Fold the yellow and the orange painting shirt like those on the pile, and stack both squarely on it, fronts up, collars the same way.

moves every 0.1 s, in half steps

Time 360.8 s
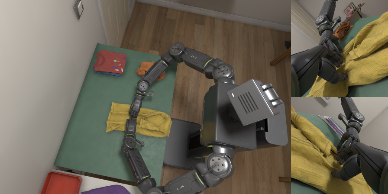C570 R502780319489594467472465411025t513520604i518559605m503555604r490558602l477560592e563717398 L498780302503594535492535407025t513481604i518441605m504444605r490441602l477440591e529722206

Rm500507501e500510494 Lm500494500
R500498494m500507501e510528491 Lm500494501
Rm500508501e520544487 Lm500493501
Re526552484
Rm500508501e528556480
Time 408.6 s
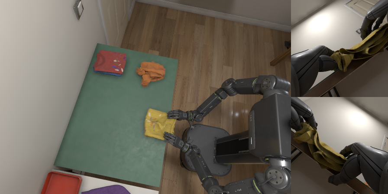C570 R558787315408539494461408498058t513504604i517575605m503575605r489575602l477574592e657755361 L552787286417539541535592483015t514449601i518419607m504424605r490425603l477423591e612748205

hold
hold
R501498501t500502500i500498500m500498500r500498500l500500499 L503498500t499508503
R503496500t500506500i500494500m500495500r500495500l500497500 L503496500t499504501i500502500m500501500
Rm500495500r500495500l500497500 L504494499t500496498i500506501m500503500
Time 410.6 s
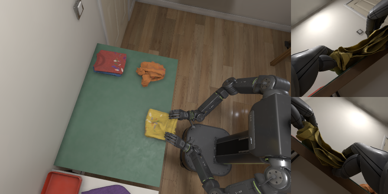C570 R560784315408539494461408498013t513524604i517550606m504550606r489550602l476575592e659755363 L553784285418539541535592483005t514444598i517425607m504428605r490425603l477424591e612747202

Rt500503500i500494500m500494500r500494500
Rt500504500i500493499m500493499r500494500
Rt500504500i500493499m500493499r500494500
Rt500505500i500493499m500492499r500494500
Rt500506500i500492499m500492499r500494500
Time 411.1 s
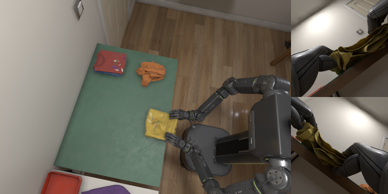C570 R560784315408539494461408498007t513526605i518546607m503546608r489542603l476575592e659755363 L553784285418539541535592483005t514444598i517425607m504428605r490425603l477424591e612747202

Rt500507499i500492497m500496498
Rt500507498i499493498m500494497
Rt501516494i498489496m501491495l501500500
Rt502524491i498484494m501489495l501499500
Rt503526489i498483493m501488494
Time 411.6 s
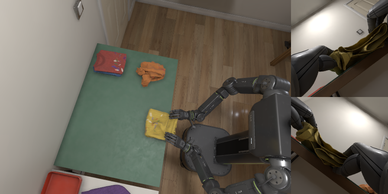C570 R560784315408539494461408498004t512528605i516545606m503545607r489539603l477575592e659755363 L553784285418539541535592483005t514444598i517425607m504428605r490425603l477424591e612747202

Rt503525490i500483493
Rl500499500
hold
hold
Rl500499500
hold
hold
Rl500499500
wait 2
R501498501l500499500 L501496501
R500492500500500497500 L500494500499500499500
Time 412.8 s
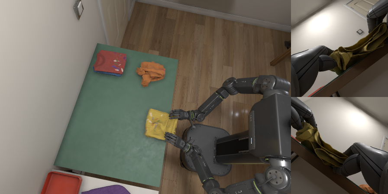C570 R560784315408539494461408497003t512529605i517545606m501545607r489539603l477571592e659754363 L553783285418539541535592483005t514444598i517425607m504428605r490425603l477424591e612747202

R499484501500500494500 L500488500496500496500
R496476501500500492500 L499484499496500493500
R494466503502500490500t503522491i500485494m503490495 L499480499495500491500
R493462501500500489500t503523490i500484493m503489495 L497476497496500490500
R494458503502500487500t502517494i500487495m502491496 L497472500495500488500
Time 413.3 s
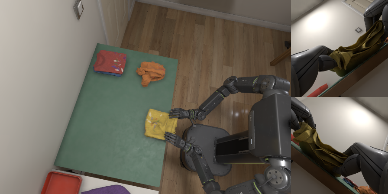C570 R559779315411544494456410497003t513529605i517545606m503545607r489538603l477570592e661754365 L553781285420545540540590480005t514444598i517425607m504428605r490425603l477424591e611745199

R493456501501500486500t501512496i500490496m501492496 L496470498495500488500
R493456501501500486500 L497472500495500488500
R493458501499500487500 L496472498495500488500
R491460502502500487500 L494470500493500487500
R489462502501500486500 L494468500493500487500
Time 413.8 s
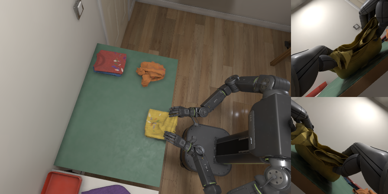C570 R557770315416553494447416497004t513528605i518545606m503544607r489538603l477570592e663753367 L552775285424553537548585477005t514444598i517426607m504428605r490425603l477424591e610742195

R486460502502500485500 L493464501492500486500
R483458502501500483500 L491462502491500484500
R483458502502500482500 L490460504492500483500
R483460502501498480500 L489462502492500483500
R484464504502498482500 L489464502492500486500e473474492
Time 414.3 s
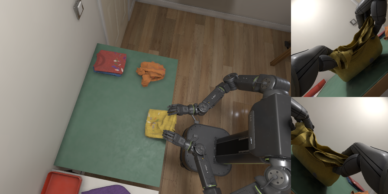C570 R553762316423564495436423496004t513527605i518544606m503544607r489538603l477570592e658751370 L550768285431564534558577472005t514444599i517426607m504429605r490425603l477424591e608738192

R487468504501500483500 L490468501493500487500
R490476501500500489500 L493474501493500490500
R494484500500500492500 L496480501496500493500
hold
hold
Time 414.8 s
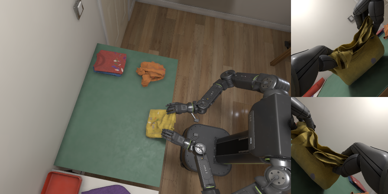C570 R551758316429570495430429495004t513527605i518544606m503544607r489538603l477570592e652748373 L548763286436570531563571469005t514444599i517426607m504429605r490425603l477424591e604734191

hold
hold
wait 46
R499494501500500497500 L499494499499500496500
R493488501500500494500 L494488500497500494500
R486478502502500490500 L489478502495500491500
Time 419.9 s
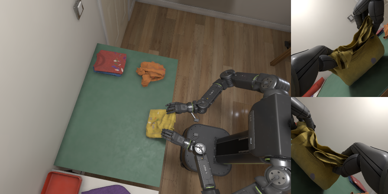C570 R551757316430571495429430495004t513527605i518544606m503544607r489538603l477570592e651747374 L548762286437572531564570469005t514444599i517426607m504429605r490425603l477424591e603734191

R479470503502500487500 L481470503495500488500
R470460506501500483500e443466517 L474460505492500486500
R466452507501500480500 L471454504492500483500
R464448508501500477500 L470450506490500480500
R464446506501500477500 L470448506490500480500l500501501
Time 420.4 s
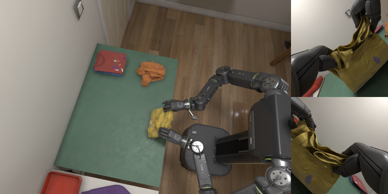C570 R544750318440580496421439495004t513527605i518544606m503543607r489538603l477570592e640741376 L542755286446580526572561465005t514444599i517426607m504429605r490425603l477424591e597728192

R467446506502500479500t501515496i499490497 L473448506490500480500
R470446503502500479500t500514496i499491497 L476448506491500481500e460452512
R474448505502498482500 L478448506492500483500e463452513
R477448505502498482500 L478446506494500484500
R477446505502500482500 L477444505492500486500
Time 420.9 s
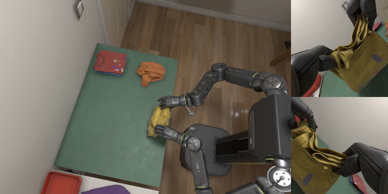C570 R538739319452588497412452494004t513527605i518543606m503543607r489538603l477570592e628732377 L537745288457588521579548462005t514444599i517426607m504429605r490425603l477425592e589718194

R477442505502500482500 L479442503491500484500
R477440505501500483500 L479440503491500484500
R479442503501500483500 L481440503492500483500
R481446503501500483500e458454493 L484444504493500487500
R486452502501500486500e462448497 L487450504495500488500
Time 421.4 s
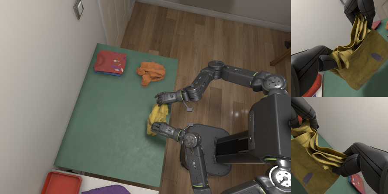C570 R533728320464593497407464494004t513526605i518543606m503543607r489538603l477570592e618723375 L532733288468593516584536459005t514444599i517426607m504429605r490425603l477425592e583709198

R490462501502500490500e471450504 L490462501495500491500
R493474501502500493500e480462505 L493472501
Re487476504 L497484500499500496500
hold
hold
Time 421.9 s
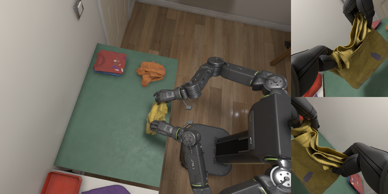C570 R531723320469595498405469493004t513526605i518543606m503543607r489538603l477570592e614716376 L531728288473595514586531458005t514444599i517426607m504429605r490425603l477425592e581705199

R503496500 L503498500
hold
hold
hold
hold
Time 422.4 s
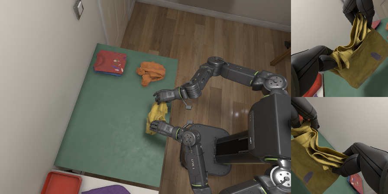C570 R532723320469595498405469493004t513526605i518543606m503543607r489538603l477570592e614716376 L531728288473595514586531458005t514444599i517426607m504429605r490425603l477425592e581705199

hold
hold
hold
hold
hold
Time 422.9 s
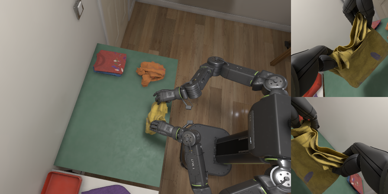C570 R532723320469595498405469493004t513526605i518543606m503543607r489538603l477570592e614716376 L531728288473595514586531458005t514444599i517426607m504429605r490425603l477425592e581705199

hold
hold
hold
hold
hold
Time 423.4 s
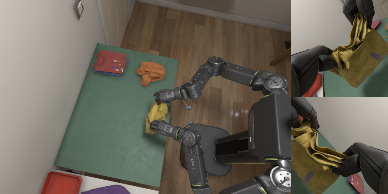C570 R532723320469595498405469493004t513526605i518543606m503543607r489538603l477570592e614716376 L531728288473595514586531458005t514444599i517426607m504429605r490425603l477425592e581705199

B501499500
B504496500
B509490500
B515484500
B521478500
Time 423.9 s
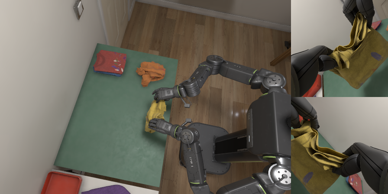C570 R529723324469595498405469493004t513526605i518543606m503543607r489538603l477570592e611716380 L528728292472595514586531459005t514444599i517426607m504429605r490425603l477425592e578705204

B526472500
B531467500
B535462500
B539458500
B542455500
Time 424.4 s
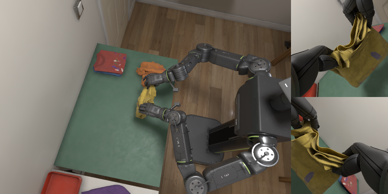C570 R515723345469595498405469493004t513526605i518543606m503543607r489538603l477570592e598716402 L515728314473595514586531459005t514444599i517426607m504429605r490425603l477425592e565705225

B544452500
B546450500
B548448500
B549448500
B549448501
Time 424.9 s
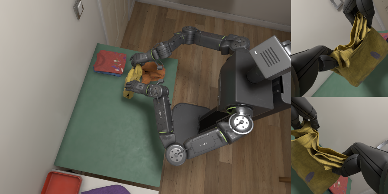C570 R496723377469595498405469493004t513526605i518543606m503543607r489538603l477570592e578716433 L495728346473595514586531459005t514444599i517426607m504429605r490425603l477425592e545705257

B547449500
B546450500
B544453500
B541456500
B537460500
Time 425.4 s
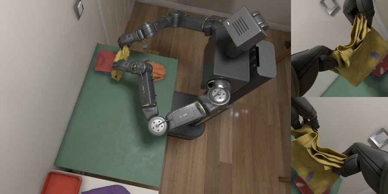C570 R477723408469595498405469493004t513526605i518543606m503543607r489538603l477570592e559716463 L476728376473595514586531459005t514444599i517426607m504429605r490425603l477425592e526705287

B533464500
B529469500
B524475500
B518481500
B513486500
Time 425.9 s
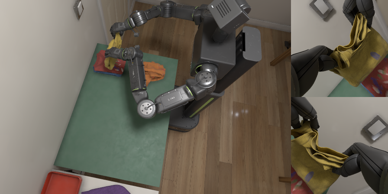C570 R465723426469595498405469493004t513526605i518543606m503543607r489538603l477570592e548716481 L464728395473595513586530458005t514444599i517426607m504429605r490425603l477425592e515705305

B507492500
hold
hold
hold
hold
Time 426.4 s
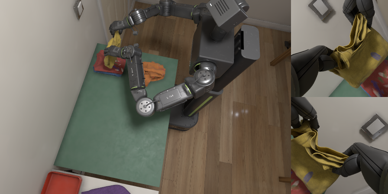C570 R464723427469595498405469493004t513526605i518543606m503543607r489538603l477570592e546716484 L464728396472595514586531459005t514444599i517426607m504429605r490425603l477425592e513705307

hold
hold
hold
hold
hold
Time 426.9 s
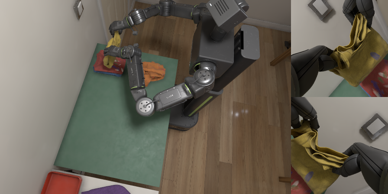C570 R464723428469595498405469493004t513526605i518543606m503543607r489538603l477570592e546716484 L463728396473595514586531459005t514444599i517426607m504429605r490425603l477425592e513705307

hold
hold
hold
hold
hold
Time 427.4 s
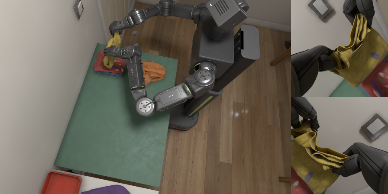C570 R464723428469595498405469493004t513526605i518543606m503543607r489538603l477570592e546716484 L463728396473595514586531459005t514444599i517426607m504429605r490425603l477425592e513705307

hold
R507500499 L507500499
R514504498e504492510 L516504496
R526508495e508484520 L526508495
R536512494e510478526 L536512494
